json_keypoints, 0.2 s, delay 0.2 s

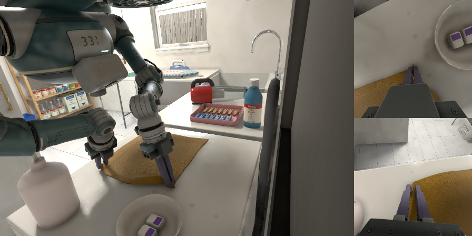R 88 -48 871, -51 21 -83, 29 95 6, 13. L 345 -32 866, 20 0 -98, -28 -96 -6, 4. Camera 600 -380 1238, -47 79 -39, 87 48 -10
{"right": {"points": [150.0, -73.1, 970.8, 83.7, -63.4, 869.9, 93.3, -32.3, 871.9]}, "left": {"points": [320.9, -31.5, 983.8, 341.8, -43.3, 865.6, 348.6, -20.1, 866.9]}}

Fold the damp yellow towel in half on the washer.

{"right": {"points": [144.2, -91.0, 987.1, 71.6, -102.3, 884.8, 94.0, -29.7, 889.3]}, "left": {"points": [320.9, -30.6, 982.8, 342.2, -40.2, 864.6, 347.8, -21.0, 865.8]}}
